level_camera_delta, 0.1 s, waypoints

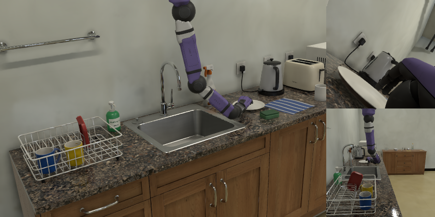R 459 755 2068, 37 66 65, 32 -75 58, 36, tips 15 22 122, 21 73 123, 4 72 123, -13 73 119, -27 75 108. Base. Camera 786, -2 34 94, 100 6 0

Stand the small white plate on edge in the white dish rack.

R503500505500500501499t500501500i500500500m500499500r500501500l500500501 B500500500
